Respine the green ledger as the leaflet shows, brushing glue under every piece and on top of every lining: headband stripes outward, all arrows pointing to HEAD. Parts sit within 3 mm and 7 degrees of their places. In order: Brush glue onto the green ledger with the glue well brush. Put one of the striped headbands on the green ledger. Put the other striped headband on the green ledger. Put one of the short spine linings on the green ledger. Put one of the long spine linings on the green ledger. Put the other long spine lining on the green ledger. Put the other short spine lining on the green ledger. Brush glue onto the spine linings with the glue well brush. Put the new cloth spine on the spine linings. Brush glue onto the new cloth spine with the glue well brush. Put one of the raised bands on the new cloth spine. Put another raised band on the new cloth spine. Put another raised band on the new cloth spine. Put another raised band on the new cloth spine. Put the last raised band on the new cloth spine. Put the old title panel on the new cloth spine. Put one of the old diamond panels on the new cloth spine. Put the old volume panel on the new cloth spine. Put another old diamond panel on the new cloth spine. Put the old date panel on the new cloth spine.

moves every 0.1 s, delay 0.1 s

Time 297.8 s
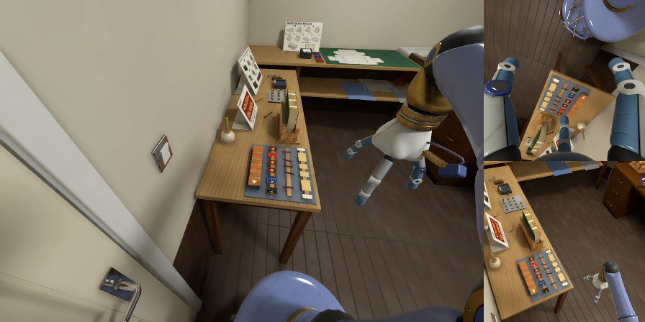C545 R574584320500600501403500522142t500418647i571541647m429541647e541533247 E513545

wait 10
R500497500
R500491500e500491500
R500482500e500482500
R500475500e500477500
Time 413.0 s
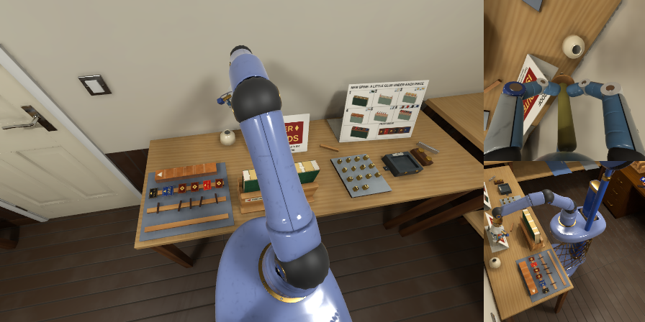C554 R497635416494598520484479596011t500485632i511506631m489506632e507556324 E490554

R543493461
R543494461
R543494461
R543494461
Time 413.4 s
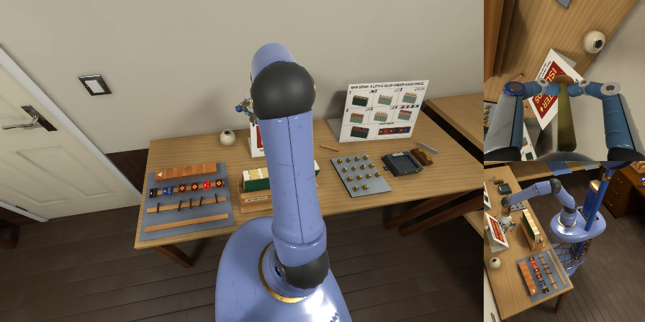C554 R514631400494598520484479596011t500485632i511506631m489506632e515543311 E490554

R543494461
R543495461
R542495461
R543495461
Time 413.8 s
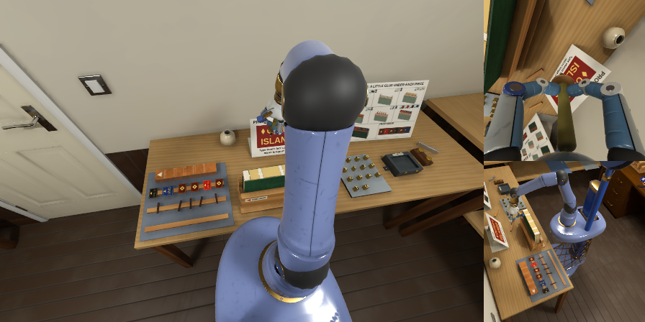C554 R532629384494598520484479596011t500485632i511506631m489506632e524536298 E490554

R543495461
R543495461t500514490i486491489
R542496461
R541497463
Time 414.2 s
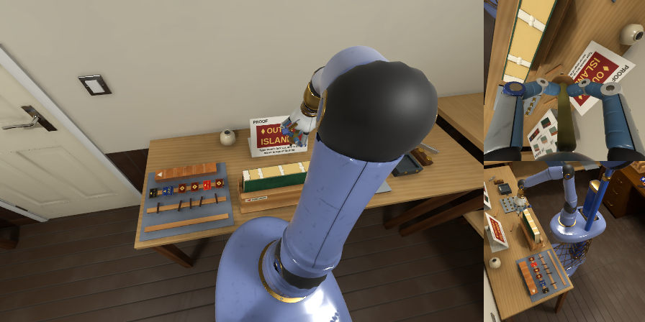C554 R549627368494598520484479596011t500485632i511506631m489506632e531532285 E490554

R538498466
R526505476
R514511487
R506510496
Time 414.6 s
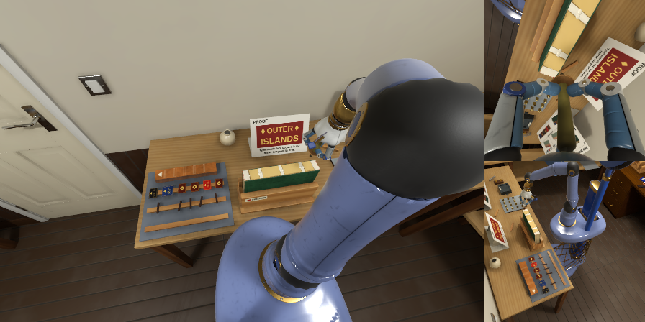C554 R563627354494598520484479596011t500485632i511506631m489506632e534530277 E490554

hold
hold
hold
R499502500498500500500t500514489i487490489m515488487
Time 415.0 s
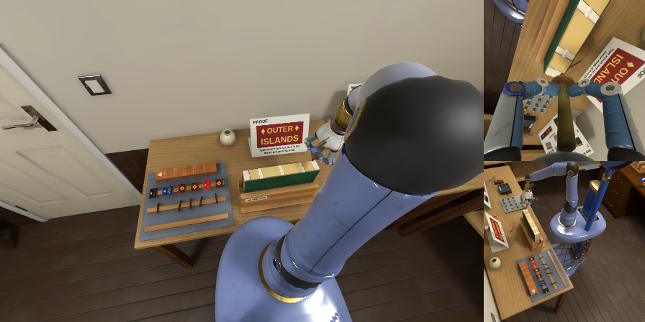C554 R565629353495598519484480597011t500485632i511506631m489506632e534530278 E490554

R499505500495500499500
R499507501493500498500
R499508501493500498500
R500506501494500499500
